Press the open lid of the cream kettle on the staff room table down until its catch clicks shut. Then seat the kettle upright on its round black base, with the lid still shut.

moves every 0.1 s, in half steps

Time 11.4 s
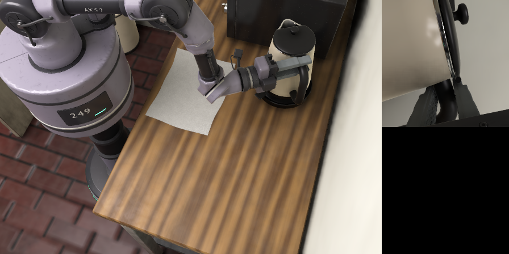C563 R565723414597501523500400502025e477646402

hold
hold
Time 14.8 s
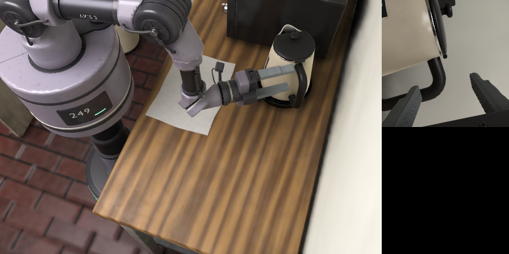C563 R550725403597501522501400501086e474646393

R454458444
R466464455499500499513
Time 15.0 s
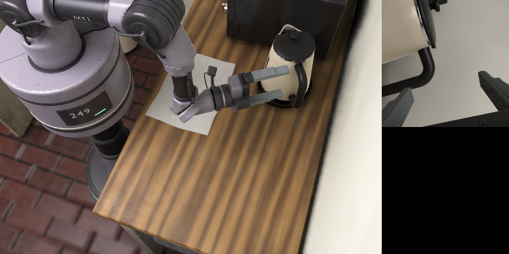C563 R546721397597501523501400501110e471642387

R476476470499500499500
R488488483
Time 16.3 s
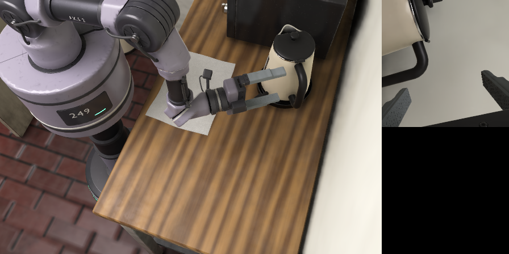C563 R543719394597501523500400501110e468639383

hold
hold
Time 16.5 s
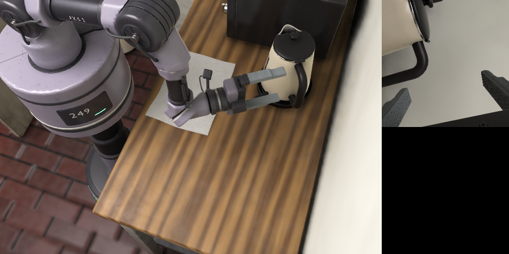C563 R543719394597501523500400501110e468639383

hold
hold
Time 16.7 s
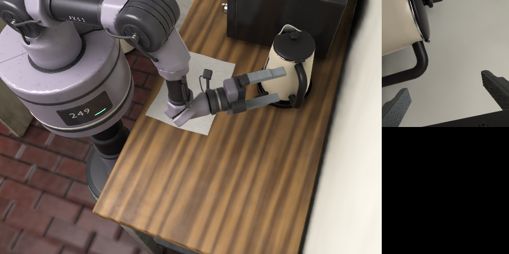C563 R543719394597501523500400501110e468639383

done
